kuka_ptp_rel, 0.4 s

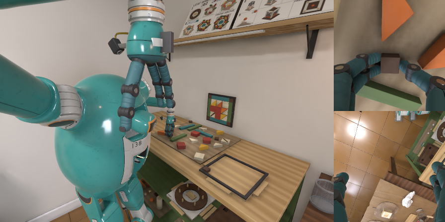R joints 122 84 -71 112 127 -108 -29, 327 -250 451, 0 0 -100, 0 100 0, 126, tips 0 -75 146, 12 74 147, -12 74 147. L joints -49 43 38 130 -118 88 79, 66 513 29, 0 0 -100, 6 100 0, 26, tips 0 23 145, 12 -20 146, -12 -20 147. Torso joints 482. Base. Camera 472 -506 534, -38 88 -28, 92 39 0

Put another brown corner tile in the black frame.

L: PTP_REL {A1 -0.55, A2 0.41, A3 1.57, A4 0.84, A5 1.32, A6 0.86, A7 0.36}
L: GRIP(10.1)
L: SET_thumb({thumb_x 0.0, thumb_y -1.8, thumb_z -0.3})
L: SET_index({index_x 0.0, index_y 2.5, index_z -0.7})
L: SET_middle({middle_x 0.0, middle_y 1.9, middle_z -0.5})
